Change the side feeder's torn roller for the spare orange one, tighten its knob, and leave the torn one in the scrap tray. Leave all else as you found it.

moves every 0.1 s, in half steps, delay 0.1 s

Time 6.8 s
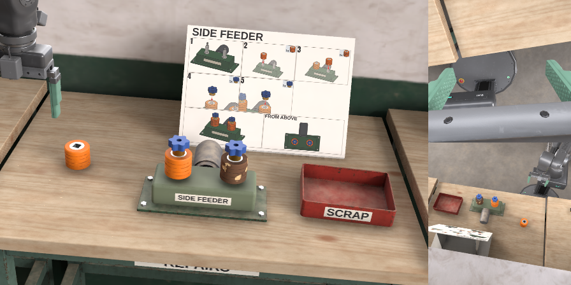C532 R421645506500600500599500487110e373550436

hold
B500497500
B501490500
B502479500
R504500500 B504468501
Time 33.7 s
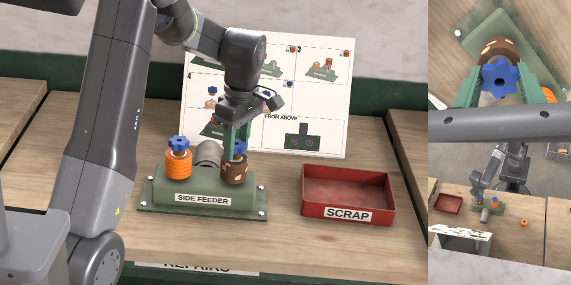C532 R522676529500600500448500415041e479562468

R499498497500382500500
R499498497500382500500
R499498497500382500500
R499498497500380500500
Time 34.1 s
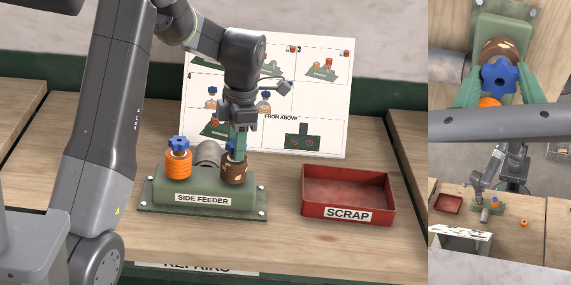C532 R522676529500600500533500406041e479562468

R499498497500380500500
R499498497500382500500
R499498497500382500500
R499498497500380500500
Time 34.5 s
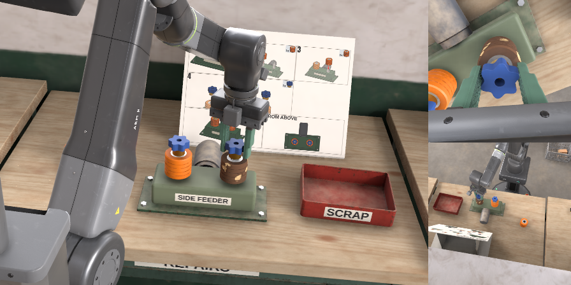C532 R522676529500600500594500467041e479562468

R499498497500380500500
R499498497498382499500
R499498497498382499500
R499498497500380500500
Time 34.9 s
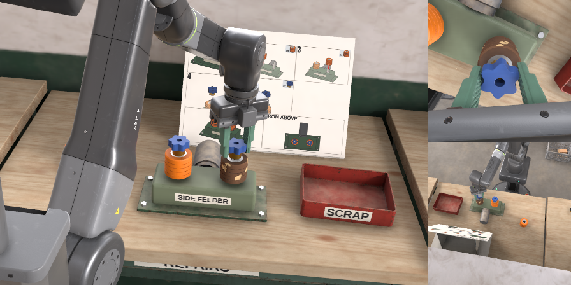C532 R522676529500600500585500553041e479562468

R499498497500380500500
R499498497500380500500
R499498497500380500500
R499498497498382499500
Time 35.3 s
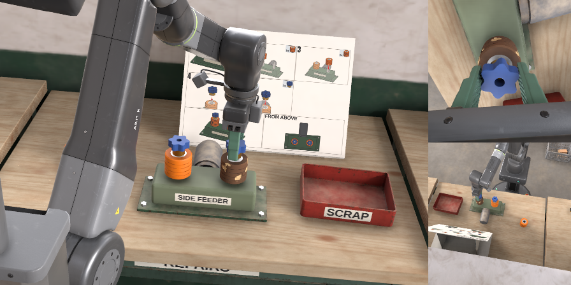C532 R522676529500600500511500599041e479562468

R499498497498382499500
R499498497500380500500
R499498497500388500500
R499498497498430499500
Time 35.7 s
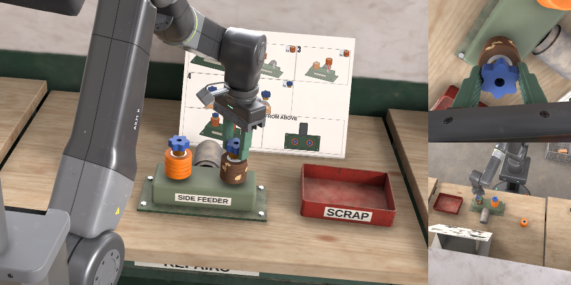C532 R522675529500600500430500571041e479562468

hold
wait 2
R499498497500500500515
R499498497500500500510
hold
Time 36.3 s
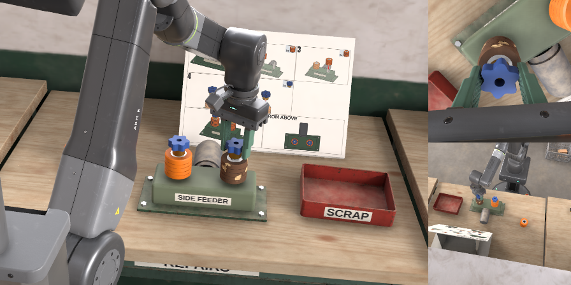C532 R522675529500600500417499556041e479562468

hold
R499500497500526500500
R498500499500574500500
R498498499500608500500
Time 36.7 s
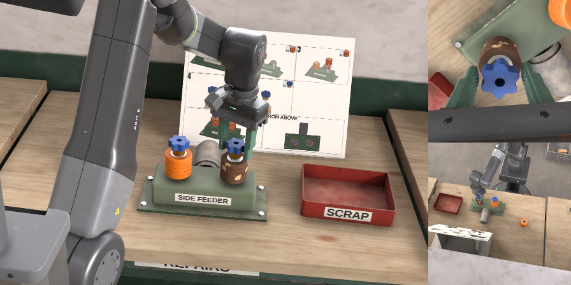C532 R522676528500600500421500562051e479562468

R499498497500618500500
R499498497500618500500
R499498497500618500500
R498498499498620499500
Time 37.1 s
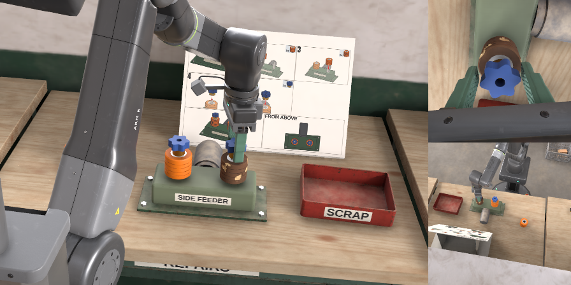C532 R522676528499600500494500600051e479562468

R499498497498620499500
R501500498501618498500
R501498498501618498500
R498498499500618500500
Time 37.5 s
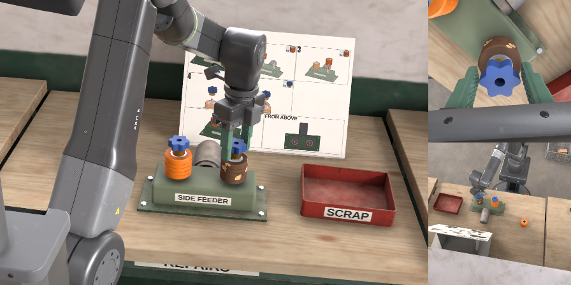C532 R523676529500600500574500567051e479562468

R498498499500618500500
R499500497500620500500
R499498497500620500500
R499498497500618500500
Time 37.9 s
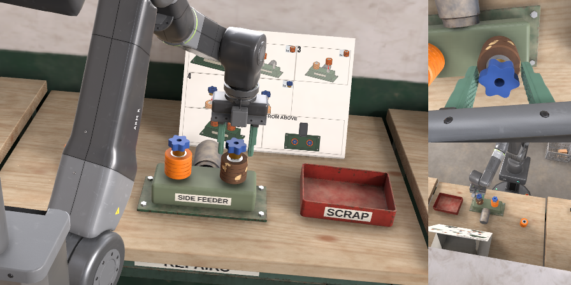C532 R523676529500600500599500484051e479562468

R499498497501618498500
R499498497501618498500
R498498499502618501500
R498500499502620501500
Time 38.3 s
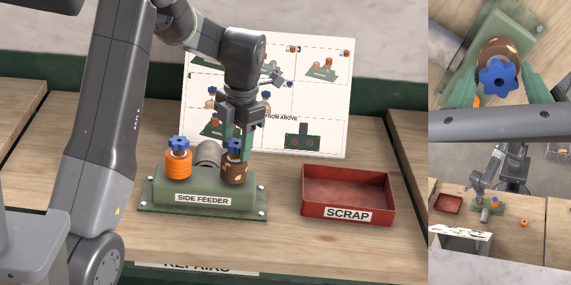C532 R523675528500600500549499413051e479562468

R499500497500620500500
R499498497500618500500
R499498497500618500500
R498498499500592500460
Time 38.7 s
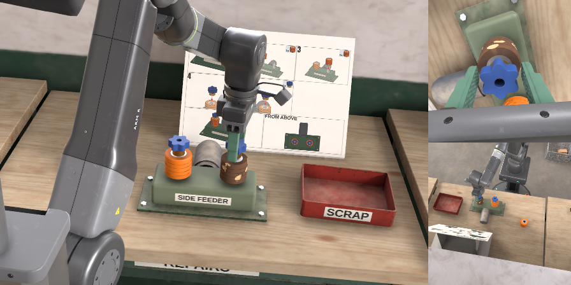C532 R523676529500600500463500407051e479562468

R498498499500544500460
R499498497501512498460
hold
hold
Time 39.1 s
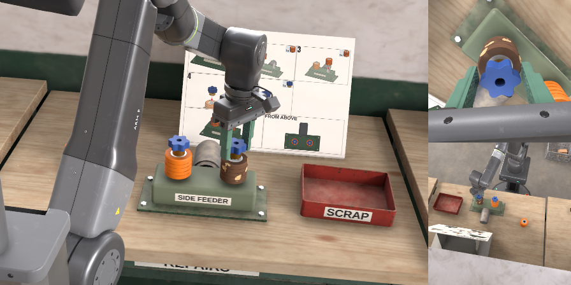C532 R523676529500600500428500431051e479562468

R498498499500500500490
R498498499500472500490
R498498499500424500490
R498498499500392500500
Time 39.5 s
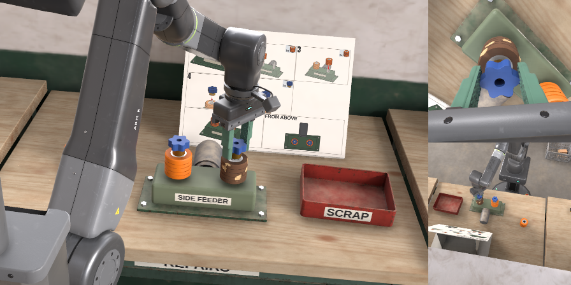C532 R523676528500600500434500425042e479562468

R498498499500382500500
R499498497499382502500
R499496497499382502500
R499496497500382500500
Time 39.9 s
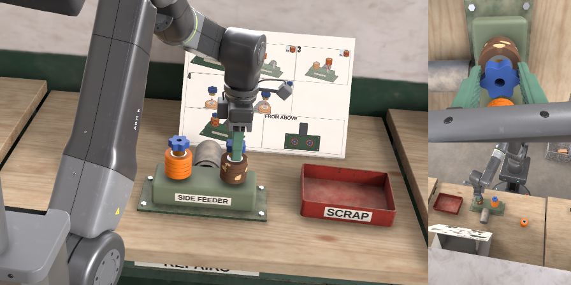C532 R523675529500600500512500401042e479562468

R497496497500380500500
R497496497498380499500
R499496497498382499500
R499496497500382500500
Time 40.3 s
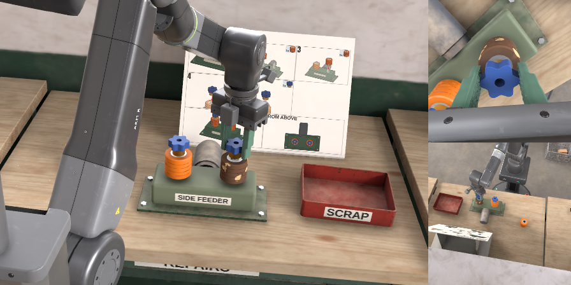C532 R522675529500600500585500448042e479562468

R499496497500380500500
R499494497498380499500
R499494497498380499500
R499494497500380500500
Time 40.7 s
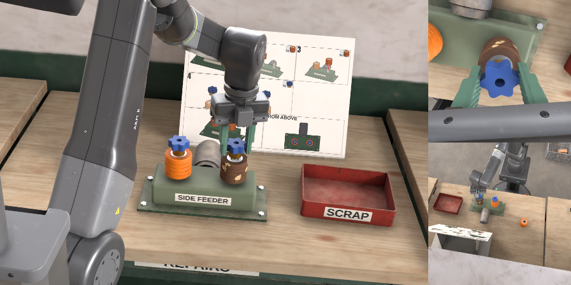C532 R522675529500600500594500534042e479562468

R499494497500382500500
R499494497500382500500
R501494498500380500500
R501494498500380500500
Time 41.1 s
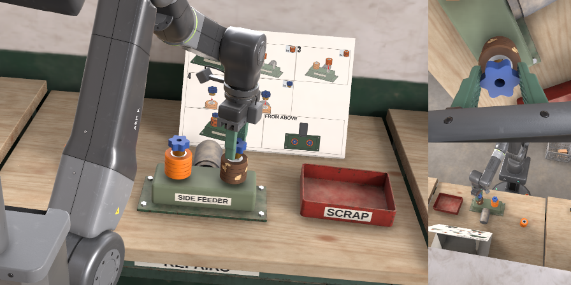C532 R522675529500600500533500594042e479562468

R501492498500382500500
R501492498500382500500
R501492498500380500500
R499494497500408500500
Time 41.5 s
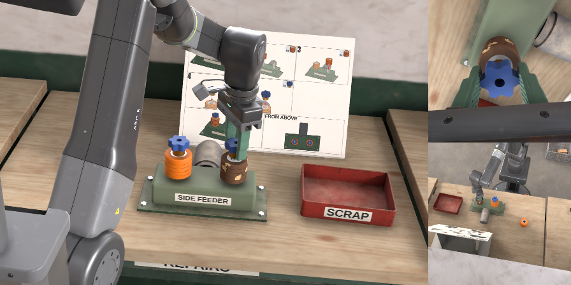C532 R522675529500600500447500585042e479562467

R498498499500456500500
hold
hold
hold
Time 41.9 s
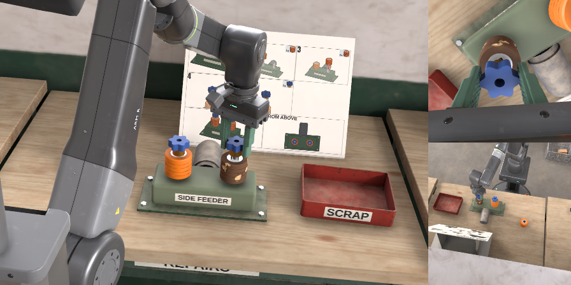C532 R522674529500600500417500555042e479562467

R499480497
R499462497500506500500
R498446493501534498500
R497444484500564500500
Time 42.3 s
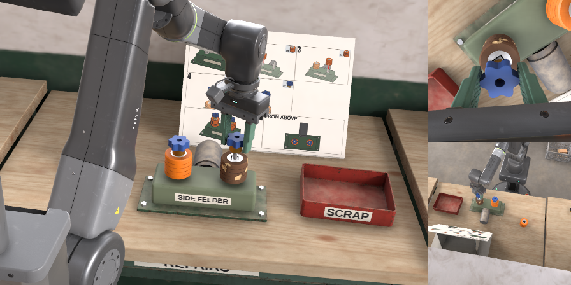C532 R522671529500600500418500557042e478561466

R498456467500580500500
R498478450500588500500
R496502443500594500500
R496520443500598500500
